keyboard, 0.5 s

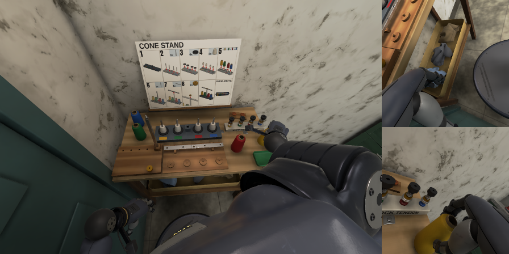R 379 576 405, 20 94 27, 55 -34 76, 43, tips 15 17 125, 23 75 126, 6 76 125, -10 40 64, -21 39 58. L -199 682 56, -14 96 -24, -58 -28 -77, 96, tips 15 12 123, 21 -106 124, 4 -106 125, -13 -107 122, -28 -104 102. Base. Head -33 52. Camera 661, 0 79 61, 100 0 0

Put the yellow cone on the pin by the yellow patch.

R> a26 r52 w13 x17 thumb 0 6 -2 index 0 -4 -1 middle 0 -4 -1 ring 0 0 -4 little 1 1 -2
